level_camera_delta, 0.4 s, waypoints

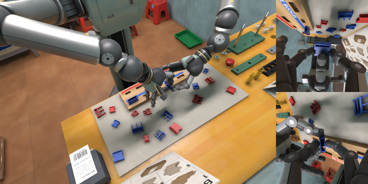R 63 503 389, 54 79 30, -71 61 -35, 10, tips 0 -14 145, 23 102 129, 0 14 147, -23 103 129. L 79 508 398, -77 52 -38, 46 3 -89, 29, tips 0 24 144, 23 -78 145, 0 -22 146, -23 -82 144. Base. Camera 646, -10 80 59, 99 12 0

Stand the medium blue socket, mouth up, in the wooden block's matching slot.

R497500499500500500490t500522489i500495504m500465480r500494505 L507494504500500500502t500501500i500500500m500499500r500500500 B500500500
